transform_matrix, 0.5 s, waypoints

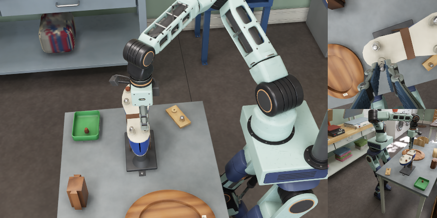R 432 -44 238, 0 0 -100, -6 -100 0, 15. Base. Camera 447 863 1267, -6 -68 -73, -99 10 -2
matrix: 0.998 -0.058 -0.003 0.432 -0.058 -0.998 -0.003 -0.044 -0.003 0.003 -1.000 0.238; gripper: 0.015
base: 0.000 0.000 0.000

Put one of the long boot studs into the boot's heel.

matrix: 0.998 -0.058 -0.001 0.431 -0.058 -0.998 -0.002 -0.044 -0.001 0.002 -1.000 0.230; gripper: 0.010
